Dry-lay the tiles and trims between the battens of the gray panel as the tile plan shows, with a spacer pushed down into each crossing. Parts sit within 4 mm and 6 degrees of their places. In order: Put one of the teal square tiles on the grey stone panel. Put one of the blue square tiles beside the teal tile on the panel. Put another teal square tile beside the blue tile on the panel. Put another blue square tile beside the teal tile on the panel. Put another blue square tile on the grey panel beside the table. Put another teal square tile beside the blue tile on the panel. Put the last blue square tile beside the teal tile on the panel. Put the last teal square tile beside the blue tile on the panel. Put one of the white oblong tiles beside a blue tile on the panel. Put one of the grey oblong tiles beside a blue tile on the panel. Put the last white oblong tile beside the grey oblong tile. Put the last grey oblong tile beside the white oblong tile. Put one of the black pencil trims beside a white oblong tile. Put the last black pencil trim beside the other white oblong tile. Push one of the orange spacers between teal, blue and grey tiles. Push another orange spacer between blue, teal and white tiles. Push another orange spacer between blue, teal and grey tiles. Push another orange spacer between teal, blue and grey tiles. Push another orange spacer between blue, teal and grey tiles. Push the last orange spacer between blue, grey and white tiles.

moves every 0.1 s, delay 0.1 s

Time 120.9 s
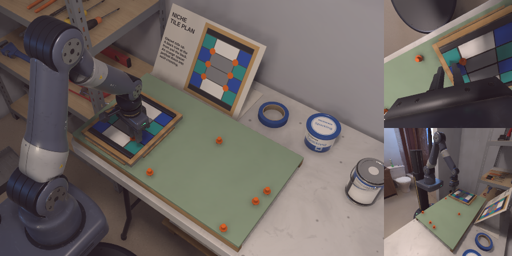C550 R458769456501600501434500576022e431641417

R513503467500516500500
R511508468500517500500
R510511472499517500500
R508514477499516500500
R507516482500515500500
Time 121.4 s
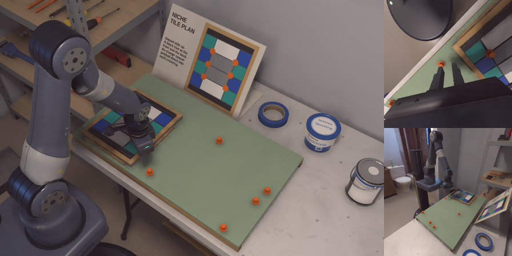C550 R463773441500600501458500591022e435641412

R504516488500512500500
R502513494500509500500
R501507497
hold
hold
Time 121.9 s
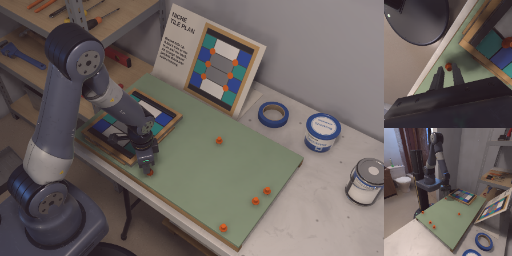C550 R465780436500600501474499597022e441644414

hold
hold
R499500500
R499500501
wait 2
R506503500
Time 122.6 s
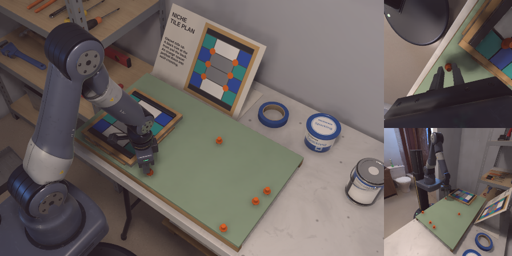C550 R465780437500600501474499597022e441644414

R511507501
R508512502
R502514500
R500511499
R500506499
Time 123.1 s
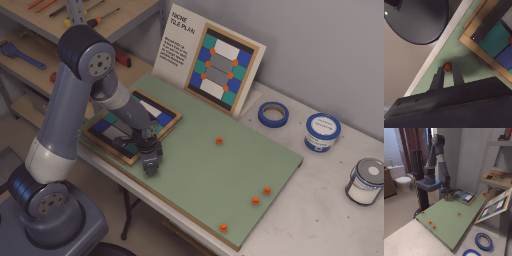C550 R468785437500600501474499597022e446648418

hold
hold
R500500500500500500485
hold
hold
hold
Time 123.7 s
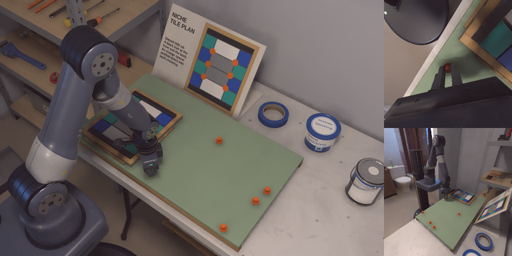C550 R468786437500600501474500597013e447649419

hold
hold
R499490499
R499481501500499500500
R494476507500496500500
R488476516500492500500
